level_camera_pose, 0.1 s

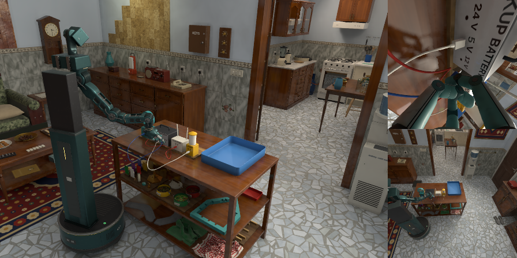R -235 956 2014, 57 74 36, 74 -65 18, 23, tips 0 30 106, -6 -4 139, -19 11 156. Base. Camera 1040, 1 39 92, 100 -3 0
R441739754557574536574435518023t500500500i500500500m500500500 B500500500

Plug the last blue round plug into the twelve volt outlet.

R441738748558578523579439506008i501500501m518489491
